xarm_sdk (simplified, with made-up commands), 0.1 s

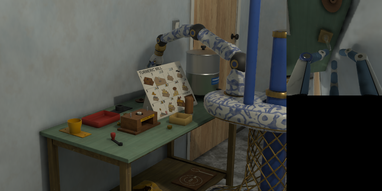R 751 -173 160, 34 -8 -94, 91 -21 35, 32, tips 0 -24 147, 21 12 147, -21 12 147. Base. Camera -836 2074 750, 58 -77 -26, -80 -60 0
arm.set_servo_cartesian([751.2, -172.8, 160.1, 159.7, 0.3, 76.7])
arm.set_gripper_position(190)
arm.move_thumb(0.0, -24.1, 146.8)
arm.move_index(20.6, 11.9, 146.7)
arm.move_middle(-20.8, 11.7, 146.8)
base.move(0.0, 0.0, 0.0)

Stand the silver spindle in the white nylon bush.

arm.set_servo_cartesian([750.1, -173.7, 151.9, 159.7, 0.2, 76.7])
arm.move_thumb(0.0, -23.8, 146.2)
arm.move_index(20.3, 11.8, 146.1)
arm.move_middle(-20.6, 11.5, 146.1)
base.move(0.1, 0.1, 0.0)
